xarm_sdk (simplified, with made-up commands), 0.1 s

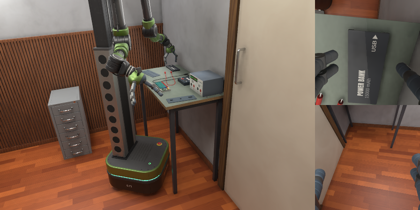R 339 -531 218, 58 -50 -65, -65 -76 0, 126, tips 0 -75 146, 12 74 147, -12 74 147. L 145 672 62, 0 0 -100, 81 58 0, 88, tips 0 53 146, 12 -52 147, -12 -52 147. Base. Camera 702 -1446 648, -29 85 -43, 95 29 -6
right.set_servo_cartesian([339.0, -531.4, 218.3, 179.6, -49.8, -40.0])
right.set_gripper_position(850)
right.move_thumb(0.0, -74.9, 145.6)
right.move_index(11.5, 73.7, 146.7)
right.move_middle(-11.5, 73.7, 146.7)
left.set_servo_cartesian([145.3, 672.2, 61.8, -179.8, 0.2, 125.5])
left.set_gripper_position(592)
left.move_thumb(0.0, 52.9, 145.7)
left.move_index(11.5, -52.0, 146.8)
left.move_middle(-11.5, -52.2, 146.6)
base.move(0.0, 0.0, 0.0)

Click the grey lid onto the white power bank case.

right.set_servo_cartesian([339.0, -531.5, 218.2, 179.7, -49.8, -40.0])
left.set_servo_cartesian([148.0, 668.6, 59.7, -179.9, 0.1, 125.5])
left.set_gripper_position(593)
left.move_thumb(0.0, 53.4, 145.9)
left.move_index(11.5, -52.3, 146.7)
left.move_middle(-11.5, -52.3, 146.7)
base.move(0.1, 0.0, 0.0)
